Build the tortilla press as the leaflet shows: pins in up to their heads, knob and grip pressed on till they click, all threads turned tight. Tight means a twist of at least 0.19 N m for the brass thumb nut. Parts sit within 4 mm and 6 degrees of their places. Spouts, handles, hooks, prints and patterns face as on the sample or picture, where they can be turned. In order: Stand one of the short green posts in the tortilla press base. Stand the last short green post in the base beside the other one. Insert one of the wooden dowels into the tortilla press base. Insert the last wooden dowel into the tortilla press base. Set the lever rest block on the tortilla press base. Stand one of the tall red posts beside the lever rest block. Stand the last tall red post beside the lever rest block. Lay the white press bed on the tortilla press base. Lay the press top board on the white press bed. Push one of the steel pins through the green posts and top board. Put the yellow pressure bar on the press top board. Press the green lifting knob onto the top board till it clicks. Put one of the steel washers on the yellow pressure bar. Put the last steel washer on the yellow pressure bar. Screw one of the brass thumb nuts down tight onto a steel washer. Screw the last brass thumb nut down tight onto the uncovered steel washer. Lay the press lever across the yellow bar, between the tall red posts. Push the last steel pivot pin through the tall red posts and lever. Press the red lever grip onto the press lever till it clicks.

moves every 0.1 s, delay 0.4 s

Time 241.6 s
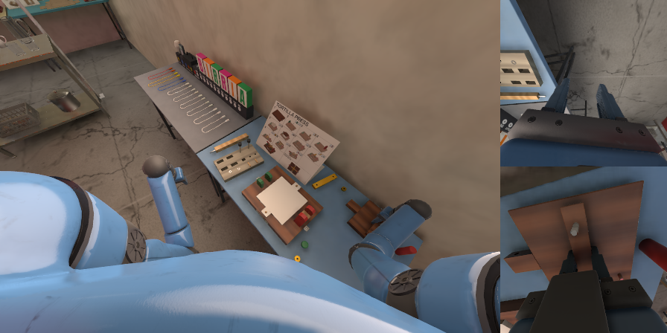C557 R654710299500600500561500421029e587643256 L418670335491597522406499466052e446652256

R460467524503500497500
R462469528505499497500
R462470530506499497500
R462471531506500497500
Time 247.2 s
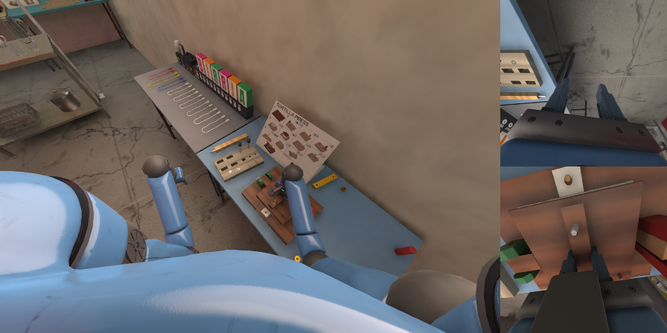C557 R539698330499600500563500423030e551651252 L418670335491597522406499466052e446652256

hold
hold
hold
R499497501
R499500502500499500512
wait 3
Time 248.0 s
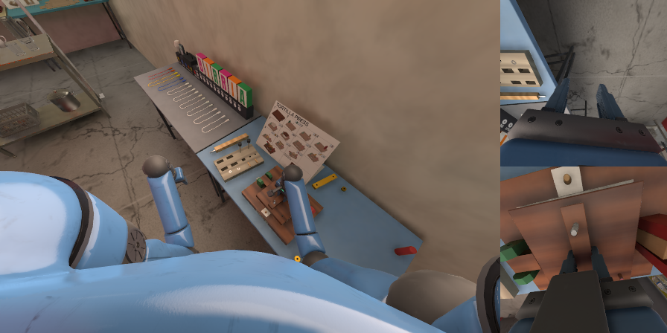C557 R539698330500600500563500422029e551651252 L418670335491597522406499466052e446652256

hold
hold
R500497499 L502500502500500500494
R500485499 L511501511501500500500
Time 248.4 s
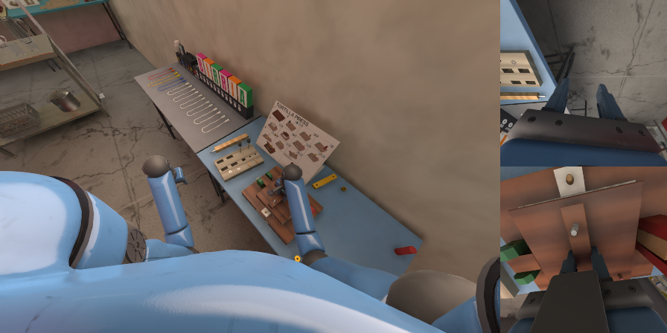C557 R539698331500600500563500423030e551651253 L418670335491597522406499466052e446652256

R503472500 L521502522502501501488
R515468500504502499500 L530502532502501501500
R529470499507503498500 L536502538503501500500
R541479494506504497500 L539502539503501500500
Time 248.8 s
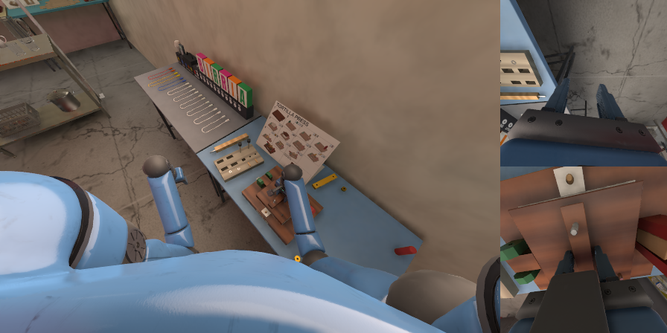C557 R539698331500600500564500423041e551651253 L419670335491597522406499466052e446652256

R549488490503504497500 L539501538503501501500
R552493486502504497500 L538501539504501501500
R552494483502504497500 L538501539504501500500
R550494480502503497500 L538502539503502500500
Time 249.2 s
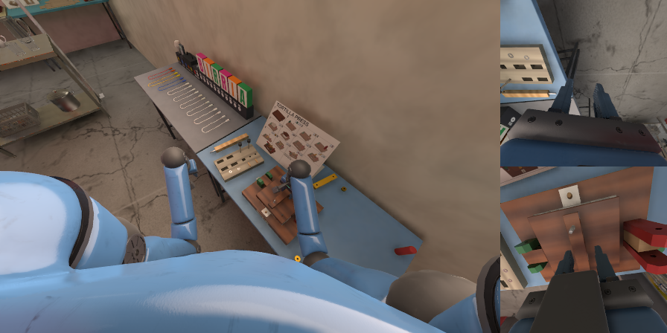C557 R546685330501600506562504422041e553651251 L431671348491596526405499467040e446652263

R549493479503503497500 L538502539503502500500
R548491477503504496500 L538502539503501501500
R547489476503504496500 L537502539503501501500
R546487475504503497500 L537504540504501500500
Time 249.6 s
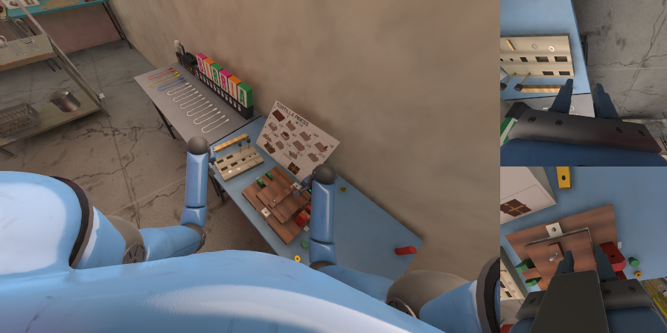C557 R568681325505599510557505418041e555652245 L448672366490595530405500469040e449649275

R544486475504503497500 L536506540504501500500
R538488479502503497500 L534509540503502501500
R530490484501502498500 L531512540503502500500
R517494492501501499500 L523517534503501500500
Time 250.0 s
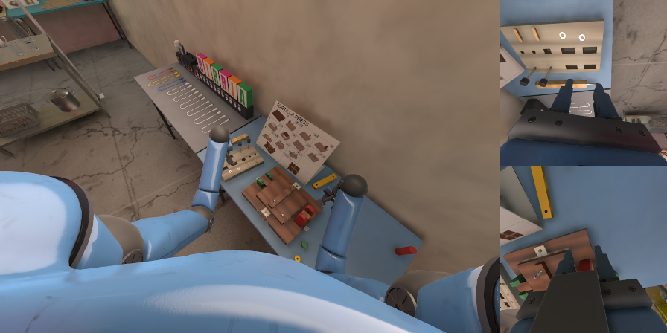C557 R589676315510598515553507416041e555652239 L465673383489593534404499470040e455644289

L512519525503501500500
L504512513
hold
L498500500
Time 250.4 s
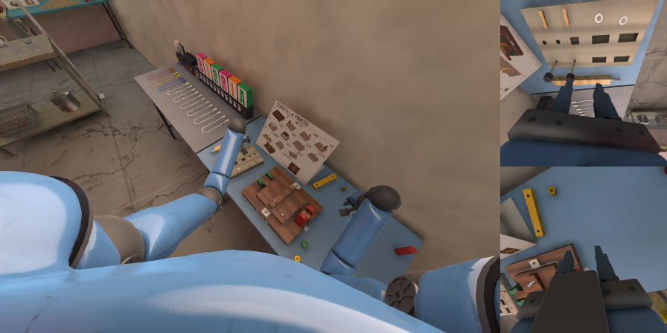C557 R606671306514597519550509414041e556652238 L480678401489592538404500472040e463635303

hold
L500501501
L498506506497499500500
L496512510495499499500
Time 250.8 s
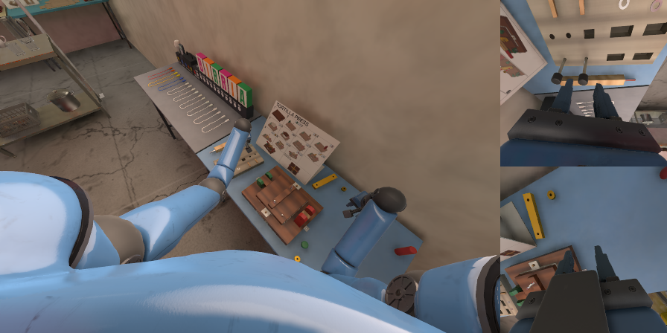C557 R607671305514597519550509414041e556652238 L484683407489591540404500473040e466631308

L496515509496500499500
L497515506
L498511504
L499506503
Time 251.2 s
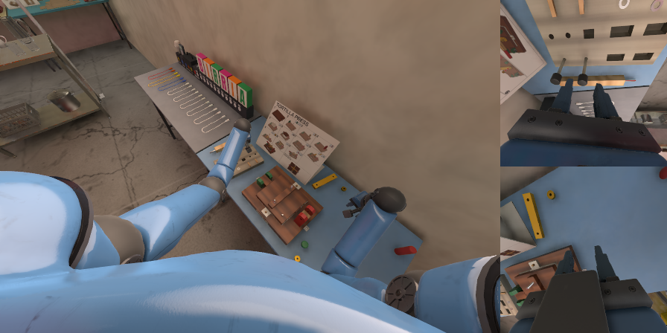C557 R607671305514597519550509414041e556652239 L484684409489591539404500473040e466630310

L500503501
hold
hold
L500500500500500500460
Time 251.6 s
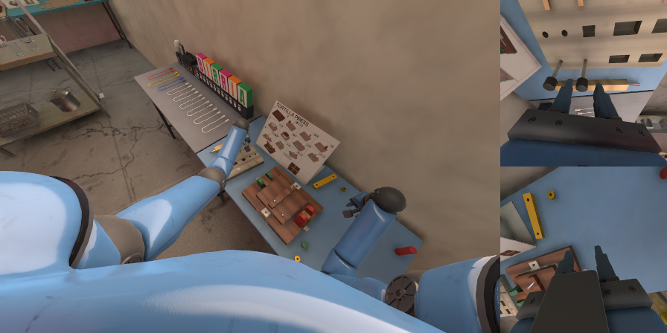C557 R607671305514597519550509414041e556652238 L482691412489593536404500473040e466625315

hold
hold
hold
hold
hold
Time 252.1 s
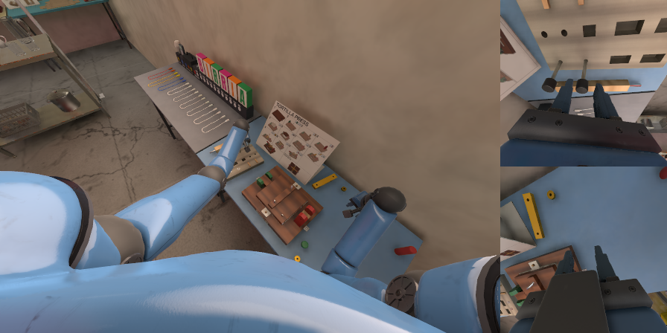C557 R607671305514597519550509414041e556652238 L482692412490593536404500473040e466624316

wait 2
L500483500
L500468499500499499500
L501472495498495495500
L502484491497491490500
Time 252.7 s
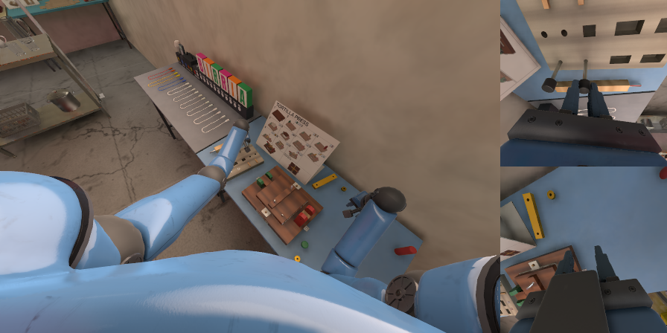C557 R607671305514597519550509414041e556652238 L482692412489593536404500473020e466624316

L503492488496489488500
L503497484496488487500
L502500482496488487500
L501502481496488487500
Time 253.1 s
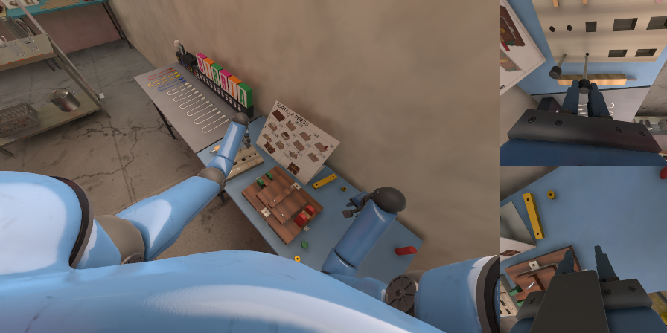C557 R607671305514597519550509414041e556652238 L483682412492593534405503469020e465625315

L501503481496488487500
L501503481496488487500
L500503481496488487500
L500504482496489487500
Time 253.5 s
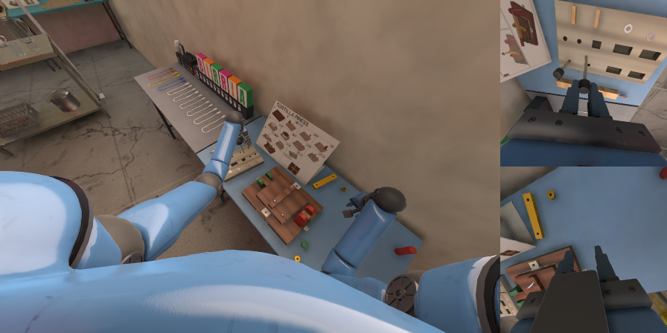C557 R607671305514597519550509414041e556652238 L484680405504596529414518452020e462630311

L500504482496489487500
L499504481496488487500
L499505480496488487500
L499504480496488487500
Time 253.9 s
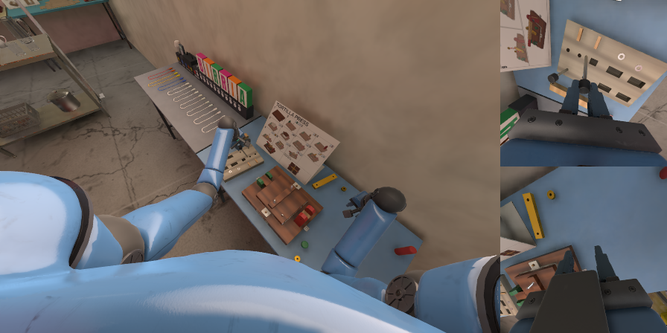C557 R607671305514597519550509414041e556652238 L484681397519595525430531436020e458636304

L498504480496488487500
L498505480496489487500
L498505480496489487500
L498504479496488487500
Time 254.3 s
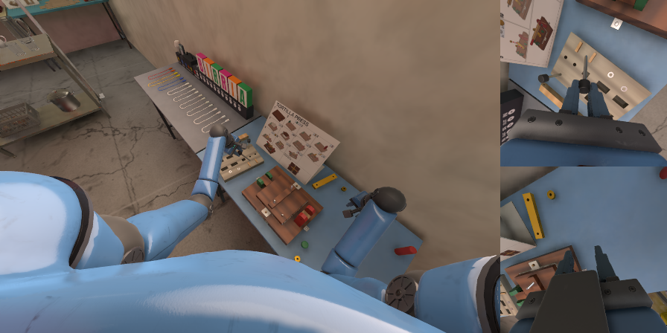C557 R607671305514597519550509414041e556652238 L484684388533591524450539423020e453641295

L498504478496488487500
L498505478496488487500
L498505478496488487500
L497505477496488487500
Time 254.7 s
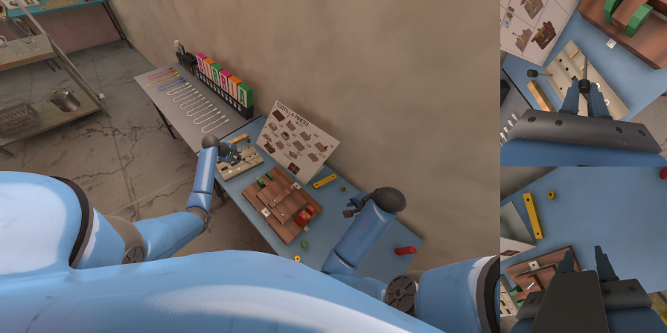C557 R607671305514597519550509414041e556652238 L483686379546585526473541413020e450646285

L497506476496489487500
L498506476496489487500
L498506475496488487500
L499507474496488487500
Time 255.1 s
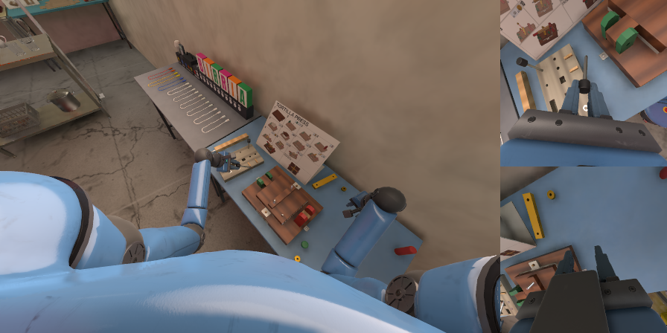C557 R607671305514597519550509414041e556652238 L482688369557576531498539408020e448650272

L500507473496488487500
L501508472496488487500
L502510470496488487500
L505511469496488487500
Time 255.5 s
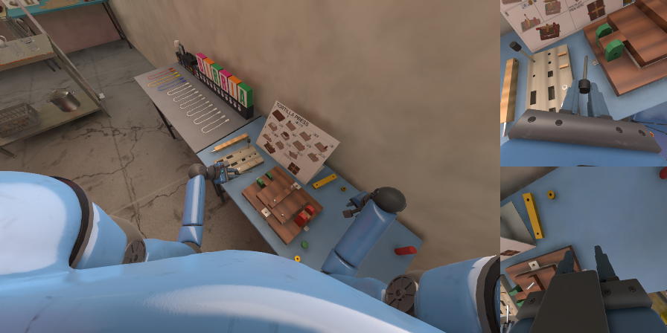C557 R607671305514597519550509414041e556652238 L481690358566566537522531407020e447652257

L511513470496489488500
L516515472496489488500
L520515482497490489500
L521513493498492491500
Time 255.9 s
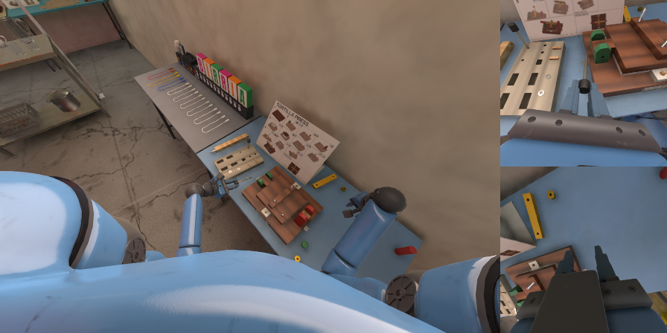C557 R607671305514597519550509414041e556652238 L481694346570554546544518412020e449651240

L513508499
L503503500499499499500
L500500501
hold
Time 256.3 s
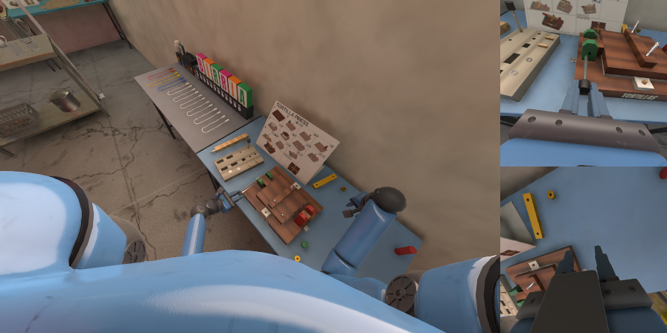C557 R607671305514597519550509414041e556652239 L488701335570545556561504421020e448648227

hold
L501499501
L503499503
L504500504
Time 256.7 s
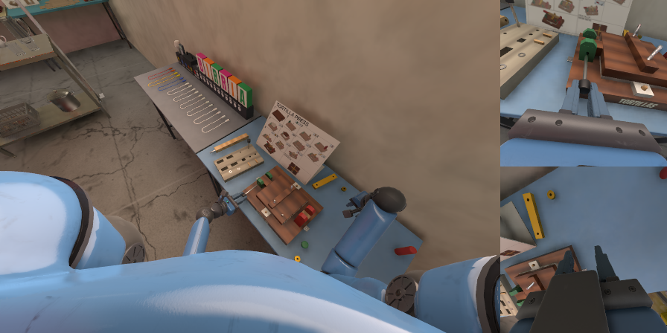C557 R607671305514597519550509414041e556652238 L491703334570543558564500423020e446648226

L504500504
L505500504
L505500503
L504500503
